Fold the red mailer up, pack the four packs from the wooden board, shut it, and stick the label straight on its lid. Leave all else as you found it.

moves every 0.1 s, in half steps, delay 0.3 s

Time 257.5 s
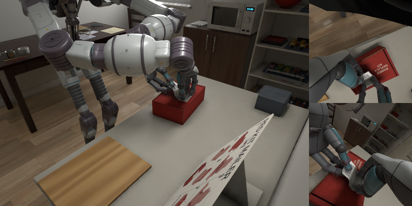C533 R529618446500600501554499584030t521532653i530582654m506582654e408565438 L513612456577542452539409483000t521449653i530433655m506432654e525570573

Rt501502500i500499500 Lt500501500i500500499m500499500
Rt501506499i500497499m500499500 Li500499500
R500524500t501509499i500495499m500498500 Lt500501500
Lt500501500i500499500m500499500
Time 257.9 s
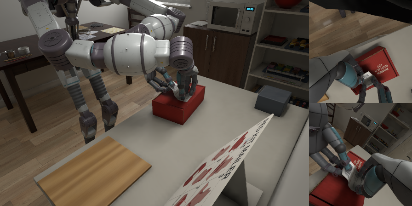C533 R529618446500600500554500584030t521532653i530582654m506582654e408565439 L513613456577542452539409483000t521450653i530433655m506432654e525570573

Lt500503500i500497500m500497500
Lt500507500i500492499m500492500
Rt501506499i500501500m500501500 Lt500508500i500491499m500492500
Rt501504499i500502500 Lt500507500i499492499m500495500
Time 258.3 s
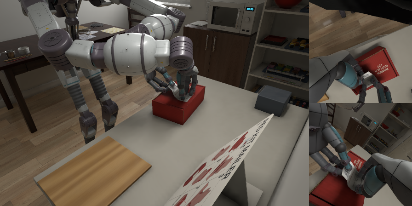C533 R528618446500600500554500584026t521533653i530578653m506580654e408565438 L513612456577542452539409483000t521451653i530431655m506430654e525570573

Rt501503500i500503501m500502501
Rt501502500
Rm500502501 Li500502501
Ri500501500 Li500503501
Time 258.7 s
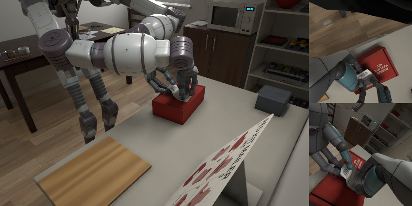C533 R528618446500600499554501584026t521533652i530579653m506580653e409565438 L513612456577542452539409483017t521459653i530421654m506423654e525570573

Li500504501m499499501
Rt500502500i500502500 Li500502500
Rt500501500 L505500497
L511500493
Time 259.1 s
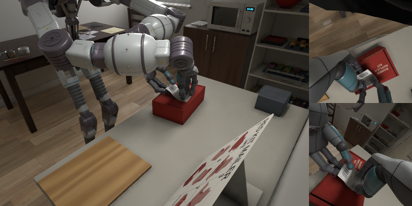C533 R528618446500600500554500584027t521533653i530580654m506580654e409565438 L513612456577542452539409483017t521460653i530422655m506423654e525570573

Rt501503500i500499500 L519502487
Rt501505500i500498500m500501500 L524504485
Rt501507499 L521502486
L514502490m501500500
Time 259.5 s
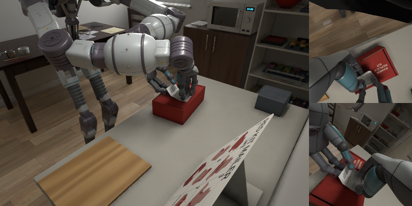C533 R529618446500600500554500584028t521532653i530581654m506580654e409565438 L514612455577542452539409483017t521460653i530423655m505422655e525569573

Rt501505500 L506504496m501500499
Rt501503500i500501500 L486504510
Rm500501500 L467504523
Rt501502500m500501501 L457504530
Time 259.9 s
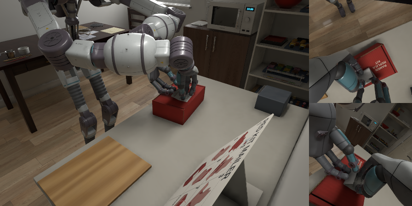C533 R528618446500600500554500584027t521533653i530580654m506581654e409565438 L516612453577542452539410483017t521460653i530424655m506423655e525569572

Rt500501500i500501500 L455502529503502499500
L453502529m500501501
L456508526505504497500e499500497
L469526519505504497500m500501500
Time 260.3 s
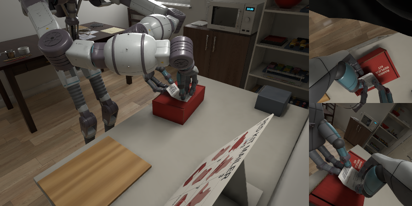C533 R529618446500600500554500584028t521533653i530581654m506581654e409565438 L509612458577542452539409483017t521460653i530424655m506422654e525570573

R497524501t501502500 L484542510505504497500
R489524509 L503550499504502499500
R476526515t501503500 L513542492
R466526520m500501500 L511526491
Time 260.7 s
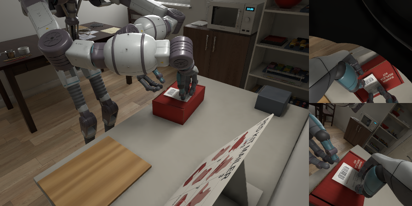C533 R529618446500600500554500584028t521533653i530581654m506581654e409565438 L501615463576542451536409479016t521460653i530424655m506423655e525571574

R463526522 L506510496
R462526521
R461526523t507499501
R461526523
